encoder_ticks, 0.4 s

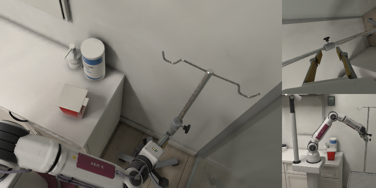R joints 77 29 94 -108 -51 -19, 363 -577 359, 81 -22 -54, -52 12 -84, 58. Camera 22 -523 1338, 42 10 -90, 42 -90 10
2926,2378,3112,822,1463,1828,58

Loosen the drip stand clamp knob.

2918,2470,2976,794,1432,1811,58
